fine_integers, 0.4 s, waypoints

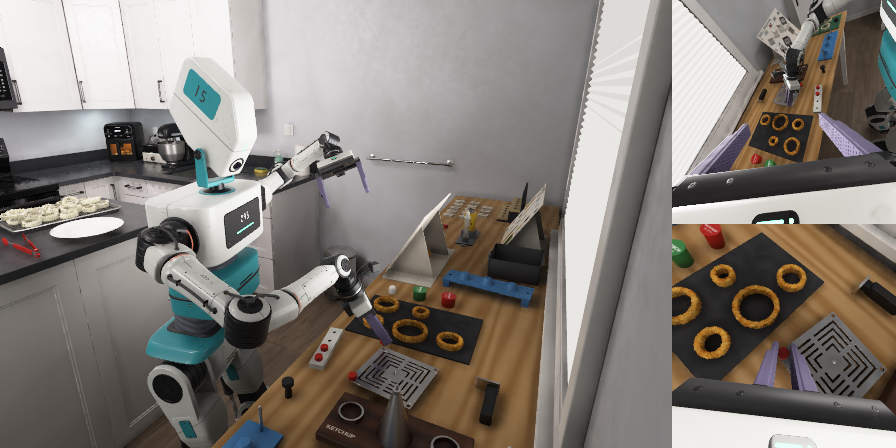R 556 -14 913, 48 21 -85, 41 -91 1, 20. L 372 283 1228, 42 -69 -59, -90 -24 -37, 128. Base. Camera 684 -983 1566, -25 91 -32, 96 26 0
55583,-1439,91296,-28546,-6163,-8140,2000,37200,28343,122787,19055,-17656,12730,12800,0,0,0

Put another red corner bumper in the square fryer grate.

55504,-1316,89563,-28545,-6163,-8140,0,37203,28344,122783,19057,-17656,12729,12800,-10,0,0
